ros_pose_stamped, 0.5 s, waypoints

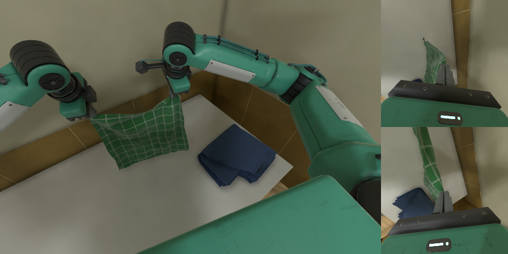R 587 -130 1185, 39 3 -92, 92 7 39, 2. L 580 129 1186, 39 -3 -92, 92 -7 39, 1. Base. Head -20 49. Camera 130 -27 1541, 62 -23 -75, -34 -94 0
right_pose: {position: {x: 0.5875, y: -0.1301, z: 1.1853}, orientation: {x: 0.664, y: 0.720, z: 0.146, w: 0.136}}
right_gripper: {position: 0.0017}
left_pose: {position: {x: 0.5802, y: 0.1290, z: 1.1860}, orientation: {x: 0.718, y: 0.668, z: 0.135, w: 0.146}}
left_gripper: {position: 0.0012}
base: {forward: 0.0000, left: 0.0000, turn_left: 0.000}
head: {pan: -0.350, tilt: 0.849}

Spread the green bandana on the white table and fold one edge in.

right_pose: {position: {x: 0.5663, y: -0.0980, z: 1.1973}, orientation: {x: 0.689, y: 0.695, z: 0.145, w: 0.146}}
right_gripper: {position: 0.0027}
left_pose: {position: {x: 0.5677, y: 0.1607, z: 1.1970}, orientation: {x: 0.725, y: 0.656, z: 0.140, w: 0.154}}
left_gripper: {position: 0.0029}
base: {forward: 0.0000, left: -0.0001, turn_left: 0.000}
head: {pan: -0.351, tilt: 0.849}
